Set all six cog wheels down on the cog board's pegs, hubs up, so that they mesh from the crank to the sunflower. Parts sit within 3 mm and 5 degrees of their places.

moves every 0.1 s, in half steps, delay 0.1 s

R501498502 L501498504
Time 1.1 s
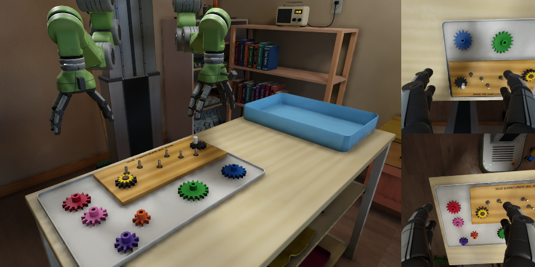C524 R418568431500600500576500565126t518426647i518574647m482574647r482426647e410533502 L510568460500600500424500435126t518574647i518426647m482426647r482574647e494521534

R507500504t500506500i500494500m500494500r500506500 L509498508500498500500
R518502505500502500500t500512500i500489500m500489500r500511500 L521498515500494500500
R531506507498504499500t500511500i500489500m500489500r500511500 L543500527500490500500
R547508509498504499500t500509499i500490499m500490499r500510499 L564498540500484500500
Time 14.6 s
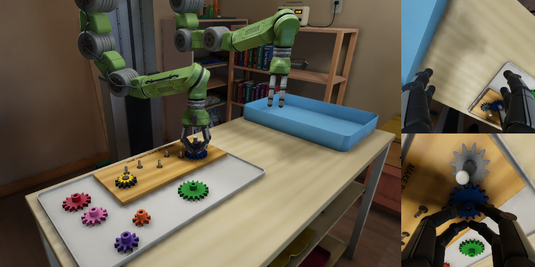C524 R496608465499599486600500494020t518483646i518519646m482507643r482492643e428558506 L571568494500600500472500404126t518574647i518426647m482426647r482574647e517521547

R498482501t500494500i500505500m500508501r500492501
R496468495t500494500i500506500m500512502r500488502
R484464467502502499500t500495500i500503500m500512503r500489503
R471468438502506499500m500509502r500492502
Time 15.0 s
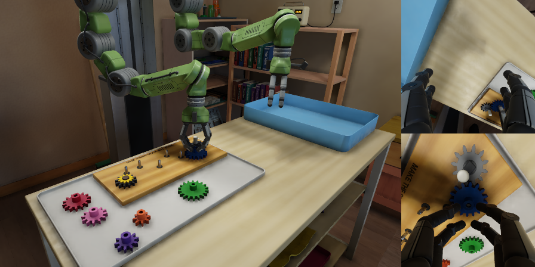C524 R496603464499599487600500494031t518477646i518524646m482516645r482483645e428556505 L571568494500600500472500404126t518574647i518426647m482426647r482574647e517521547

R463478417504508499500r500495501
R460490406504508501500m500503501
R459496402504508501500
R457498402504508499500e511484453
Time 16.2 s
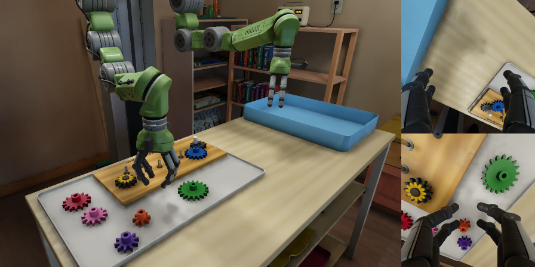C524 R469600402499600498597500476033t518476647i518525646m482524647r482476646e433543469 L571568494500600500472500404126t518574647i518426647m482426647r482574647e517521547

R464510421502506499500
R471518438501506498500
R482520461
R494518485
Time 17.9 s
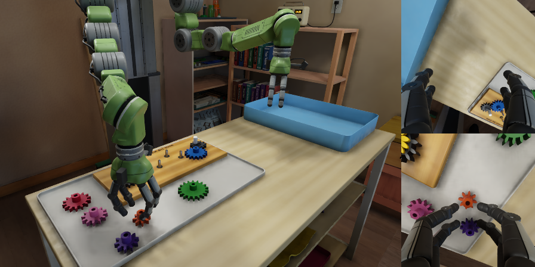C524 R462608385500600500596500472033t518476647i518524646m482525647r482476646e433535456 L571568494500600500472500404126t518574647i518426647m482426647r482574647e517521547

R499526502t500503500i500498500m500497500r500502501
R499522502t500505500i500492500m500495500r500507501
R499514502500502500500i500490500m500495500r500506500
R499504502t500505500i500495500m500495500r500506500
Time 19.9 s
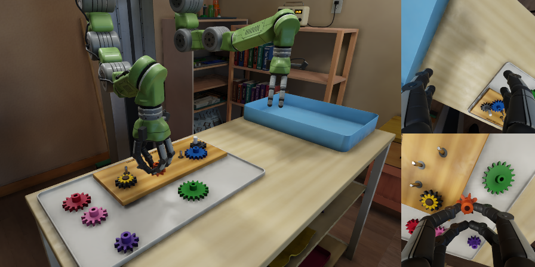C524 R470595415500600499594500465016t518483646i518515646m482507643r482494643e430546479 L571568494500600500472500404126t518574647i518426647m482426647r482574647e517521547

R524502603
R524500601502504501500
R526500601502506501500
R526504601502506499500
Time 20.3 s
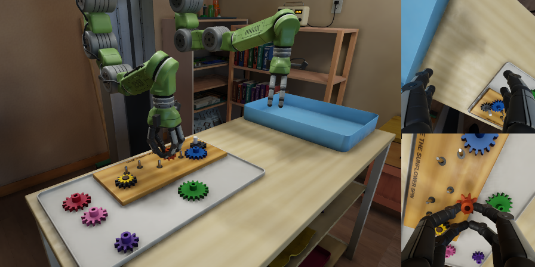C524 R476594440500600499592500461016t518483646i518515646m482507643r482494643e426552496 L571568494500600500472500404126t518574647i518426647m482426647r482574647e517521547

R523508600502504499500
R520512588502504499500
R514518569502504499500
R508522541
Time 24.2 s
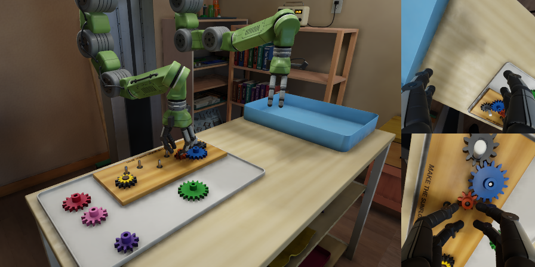C524 R480603458500600500593500463032t518476647i518523647m482520646r482480646e421558505 L571568494500600500472500404126t518574647i518426647m482426647r482574647e517521547

R426478440500502500500m500504501r500496501
R418490433
R416496429500502500500
R417498431r500499500
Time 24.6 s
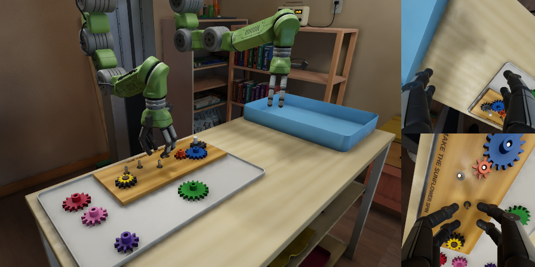C524 R463600444501600501592499461033t518476647i518524647m482524646r482477646e417556504 L571568494500600500472500404126t518574647i518426647m482426647r482574647e517521547

R416500429499502502500
R416500429499504502500
R416500429
R416498429
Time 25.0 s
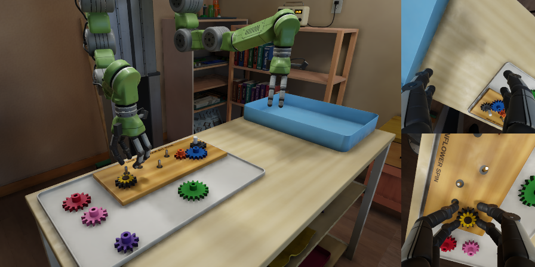C524 R444600428501600501591500460033t518476647i518524647m482524647r482476646e416555497 L571568494500600500472500404126t518574647i518426647m482426647r482574647e517521547

R417498431498502501500
R416500429
R416502429499502502500
R418504433499502502500
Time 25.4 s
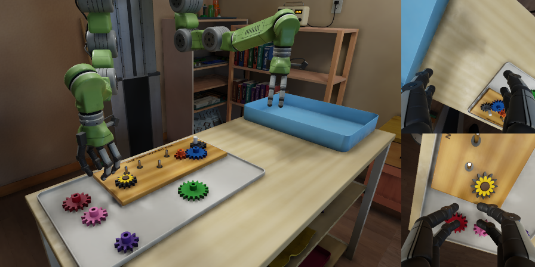C524 R426600413501600501591500458033t518476647i518524647m482524647r482476646e413553487 L571568494500600500472500404126t518574647i518426647m482426647r482574647e517521547

R428510440e484478453 Le501502498
R442518450498502501500
R464520469
R484520488
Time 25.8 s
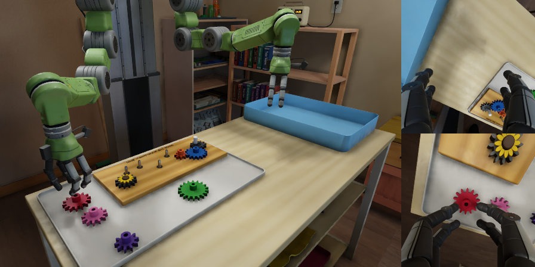C524 R414603402501600501590500457033t518476647i518524647m482524647r482476646e411550479 L571568493500600500472500404126t518574647i518426647m482426647r482574647e517521547

R497510497
R501502502
hold
hold
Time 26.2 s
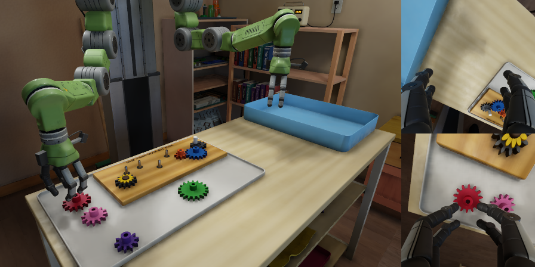C524 R413606401500600500590500457033t518476647i518524647m482524647r482476646e410550478 L571568494500600500472500404126t518574647i518426647m482426647r482574647e517522547

hold
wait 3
R501498504
hold
hold
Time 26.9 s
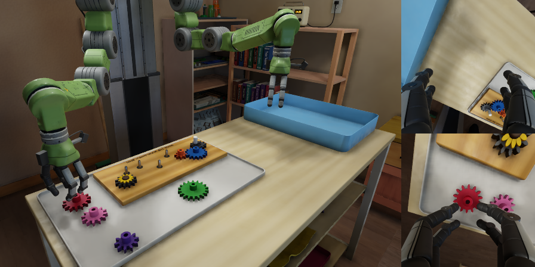C524 R413606401500600500590500457033t518476647i518524647m482524647r482476646e410550478 L571568493500600500472500404126t518574647i518426647m482426647r482574647e517522547

R499498502
R499504502
R499516502
R499524502
R499528502
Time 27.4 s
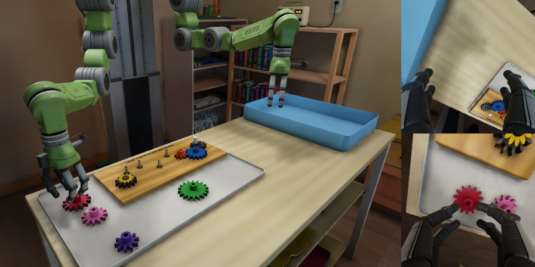C524 R413608401500600500590500457033t518476647i518524647m482524647r482476646e410551478 L571568493500600500472500404126t518574647i518426647m482426647r482574647e517522547

R501524502t500505500i500495500m500495500r500505500
R501518502r500510500
R499510502t500505500i500495500m500495500r500505500
Rt500505500i500495500m500495500r500505500
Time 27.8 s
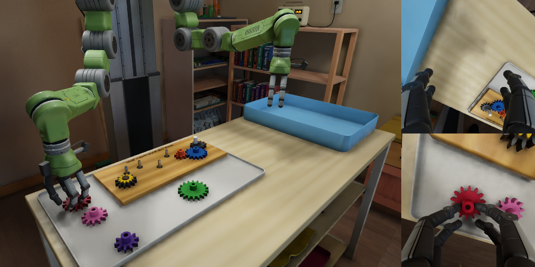C524 R413613401500600500590500457023t518481647i518520647m482520647r482483647e410552478 L571568493500600500472500404126t518574647i518426647m482426647r482574647e517522547

Rt500505500i500495500m500495500r500503500
Rt500502499i500497499m500497499r500503499
Rt500505497i500492496m500494497r500507497
Rt500508496i500486494m500489495r500512495
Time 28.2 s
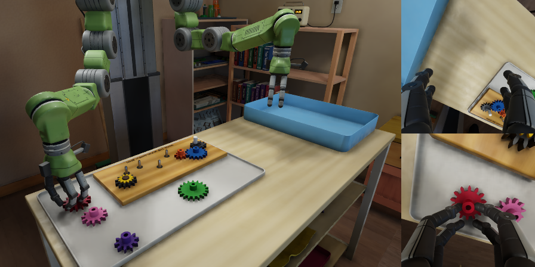C524 R412614401500600500590500457019t518483646i518518646m482514645r482487645e410552479 L571568493500600500472500404126t518574647i518426647m482426647r482574647e517522547

R501490502t500509497m500490496r500511496
R501472504t500509497i500487496
R507450510500502500500t500510497m500496499r500504499
R516430520500504500500
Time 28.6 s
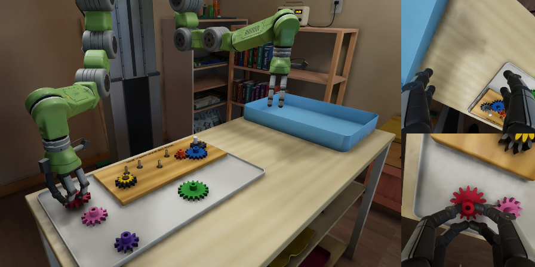C524 R413610402500600500590500457017t518484646i518517646m482508643r482494643e410552479 L571568493500600500472500404126t518574647i518426647m482426647r482574647e517522547

R533428540500504500500
R551440560500504500500
R563460573500506500500
R569480578502506499500
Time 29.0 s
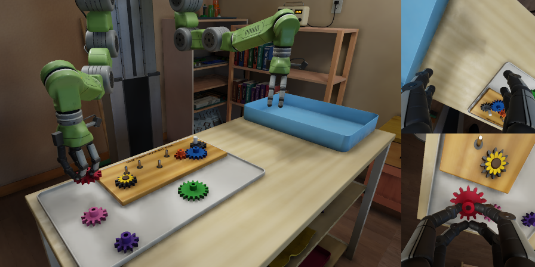C524 R423595413500600499588499453017t518484646i518517646m482507643r482494643e413551489 L571568494500600500472500404126t518574647i518426647m482426647r482574647e517522547

R572494581502506499500
R572498581502506499500
R570500582502506499500
R570500582502506499500
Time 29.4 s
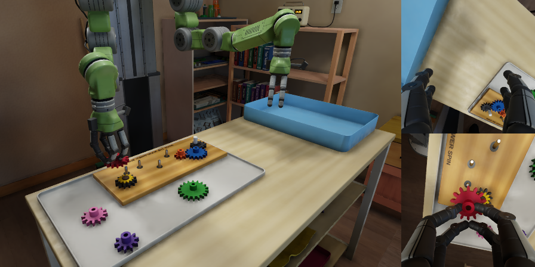C524 R439595431500600499586500449017t518484646i518517646m482507643r482494643e414553501 L571568494500600500472500404126t518574647i518426647m482426647r482574647e517522547

R570500584502506499500
R572500583502506499500
R570502582502506499500
R570504582
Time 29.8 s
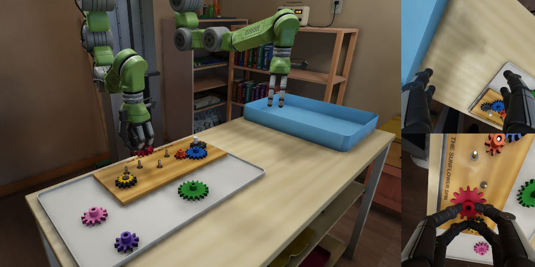C524 R453595446499600499584500446017t518484646i518517646m482507643r482494643e413555508 L571568494500600500472500404126t518574647i518426647m482426647r482574647e517522547

R566508576501504498500
R557516565501504498500
R539522547502504499500
R521522527
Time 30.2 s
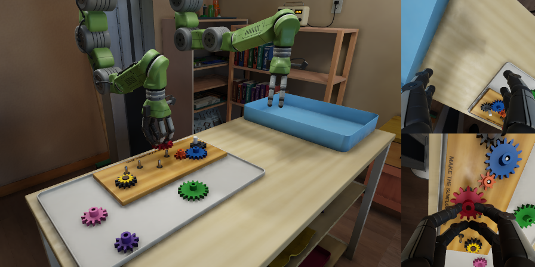C524 R467598462499600500582501443017t518484646i518517646m482507643r482494643e413558512 L571568494500600500472500404126t518574647i518426647m482426647r482574647e517522547

R508514512
R501506504501500498500
hold
hold
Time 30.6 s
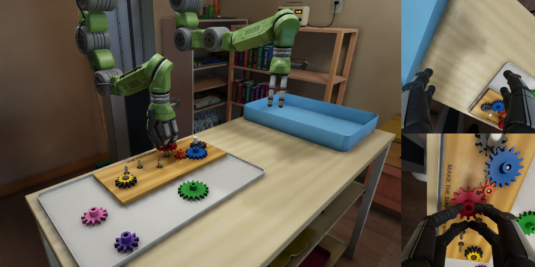C524 R468600463500600500582500443017t518484646i518517646m482507643r482494643e412559512 L571568494500600500472500404126t518574647i518426647m482426647r482574647e517522547

hold
R499504502500504500500
R499510502500510500500
R498514501500512500500
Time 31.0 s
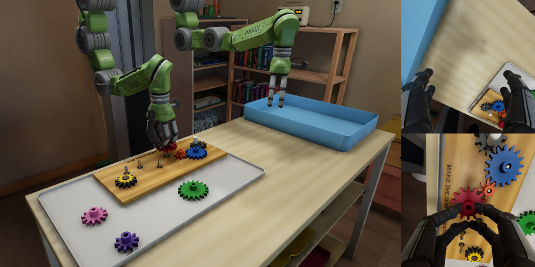C524 R468601463500600500580500440017t518484646i518517646m482507643r482494643e412560512 L571568494500600500472500404126t518574647i518426647m482426647r482574647e517522547

R496514501500510500500
R496516501
R499516502499502498500
R499518502
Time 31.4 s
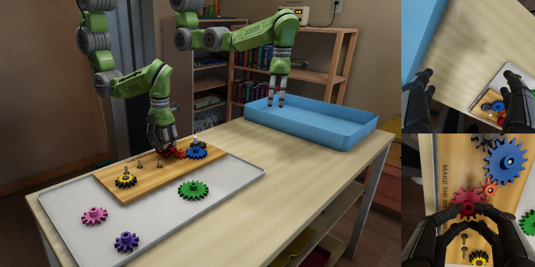C524 R468605463500600500577500436017t518484646i518517646m482507643r482494643e412561512 L571568494500600500472500404126t518574647i518426647m482426647r482574647e517522547

R498518501
R500516500
R501512502
R501506502
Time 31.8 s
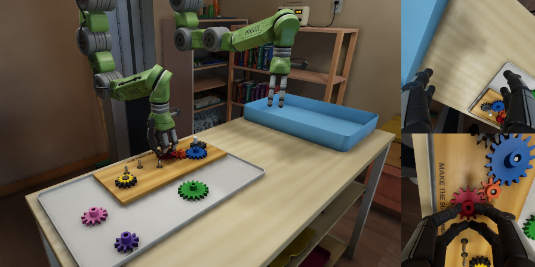C524 R468609463500600500577500436017t518484646i518517646m482507643r482494643e411562513 L571568494500600500472500404126t518574647i518426647m482426647r482574647e517522547

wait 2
R498500501t500505498i500493498m500498499r500502499
Rt500499500i500499500m500499500r500501500
Ri500501500m500501500r500499500
Rt500499500i500502500m500502500r500498500
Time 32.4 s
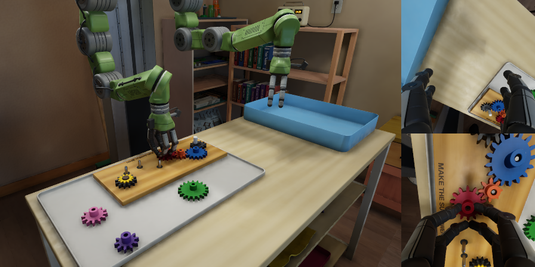C524 R468609463500600500577500436019t518482647i518517647m482508643r482494643e411562513 L571568494500600500472500404126t518574647i518426647m482426647r482574647e517522547

Rt500498500i500502500m500503500r500497500
R499496502t500497500i500503500m500503500r500497500
R499480502t500493500i500507500m500510502r500488502
R503466495t500495500i500506500m500512503r500487503
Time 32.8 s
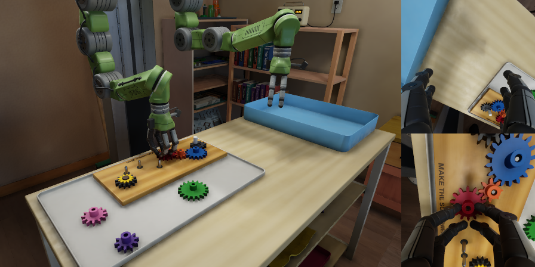C524 R468607463500600500577500436027t518478647i518521647m482513644r482489644e411562513 L571568494500600500472500404126t518574647i518426647m482426647r482574647e517522547

R516464468i500503500m500511502r500488502
R531468441500498500500m500507501r500493501
R543478421m500504501r500496501
R549488411500498500500
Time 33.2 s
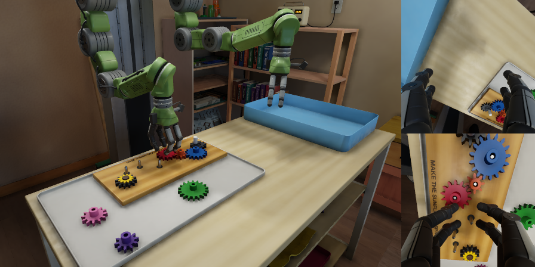C524 R474601452500600500578500437033t518476647i518525647m482523646r482477646e421559503 L571568494500600500472500404126t518574647i518426647m482426647r482574647e517522547

R550496408
R550498408498498501500r500499500
R549500411
R547502413498498499500
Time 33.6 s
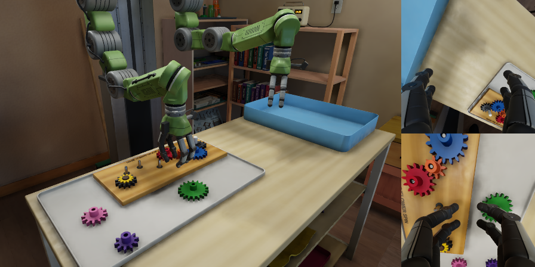C524 R484601434499600501578501438033t518476647i518525647m482524647r482476647e431555491 L571568493500600500472500404126t518574647i518426647m482426647r482574647e517522547

R542510423
R535516435498498499500
R520520461
R508518485
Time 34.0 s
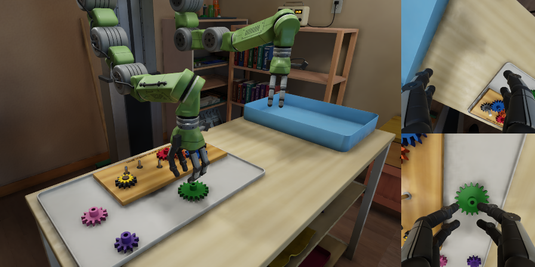C524 R493604417499600501579501439033t518476647i518524647m482524647r482476647e443546475 L571568493500600500472500404126t518574647i518426647m482426647r482574647e517522547

R501510498
hold
R499500502499500498500
hold
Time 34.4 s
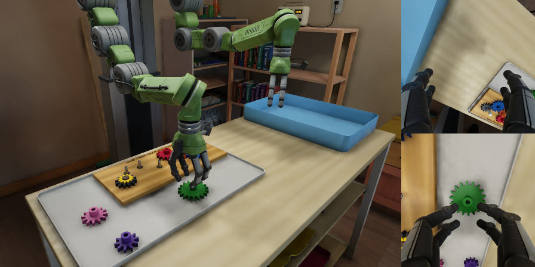C524 R493605417499600500579500439033t518476647i518524647m482524647r482476647e443546475 L571568494500600500472500404126t518574647i518426647m482426647r482574647e517522547

hold
R498510501
R496522501
R496528501
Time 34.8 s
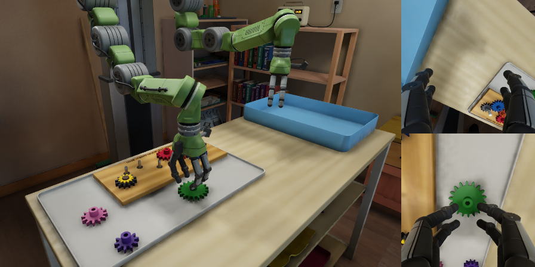C524 R493608416500600500579500439033t518476647i518524647m482524647r482476647e443547475 L571568494500600500472500404126t518574647i518426647m482426647r482574647e517522547

R497528503t500503500i500497500m500497500r500503500
R499522502t500505500i500492500m500492500r500508500
R499514502t500505500i500495500m500495500r500505500
R499506502t500505500i500495500m500495500r500505500
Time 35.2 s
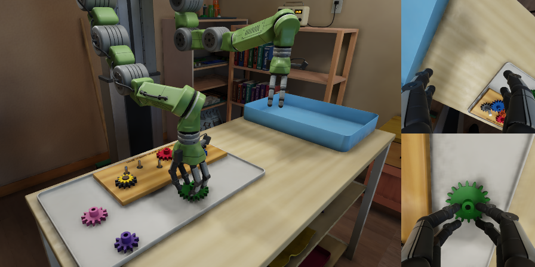C524 R493613416500600500579500439025t518479647i518520647m482520647r482480647e443547475 L571568494500600500472500404126t518574647i518426647m482426647r482574647e517522547

Rt500505500i500495500m500495500r500505500
R498498501t500502499i500497499m500497499r500503499
Rt500505498i500492497m500493497r500507497
Rt500508496i500487494m500489495r500510495
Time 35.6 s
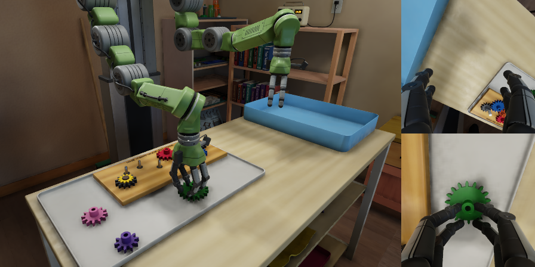C524 R493614417500600500579500439020t518482647i518518647m482515646r482485646e443548475 L571568494500600500472500404126t518574647i518426647m482426647r482574647e517522547

R498494501t500509497i500486495m500490496r500510496
R499478502500498500500t500510496i500486495m500492497r500508497
R495460506500496500500m500496499r500504499
R482440518500492500500
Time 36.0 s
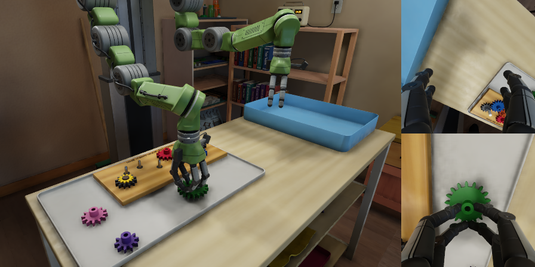C524 R493610417500600500580500440018t518483646i518516646m482506642r482493642e442548476 L571568493500600500472500404126t518574647i518426647m482426647r482574647e517522547

R468428532500486500500
R448440551500482500500
R432462566500480500500
R424482575502478501500
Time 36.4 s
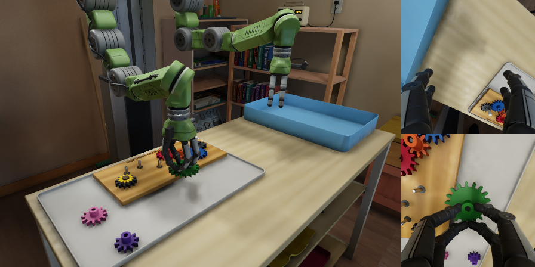C524 R482597427501600499587499451018t518483646i518516646m482506643r482493643e433552485 L571568494500600500472500404126t518574647i518426647m482426647r482574647e517522547

R423496577502478501500
R430508568501482502500
R442514557501486504500
R461516537503490503500
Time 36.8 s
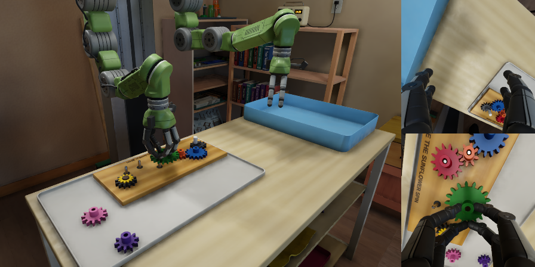C524 R468598441500600499593499463018t518483646i518516646m482506643r482493643e421557500 L571568494500600500472500404126t518574647i518426647m482426647r482574647e517522547

R478516519502494501500
R492510509
hold
hold
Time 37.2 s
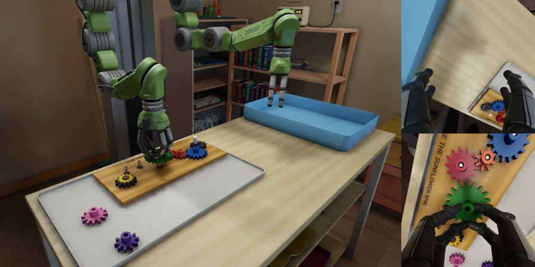C524 R465600444500600500594500466018t518483646i518516646m482506643r482493643e419558502 L571568493500600500472500404126t518574647i518426647m482426647r482574647e517522547

hold
R497504505
R499510504500502500500
R499514502
R498516501500502500500
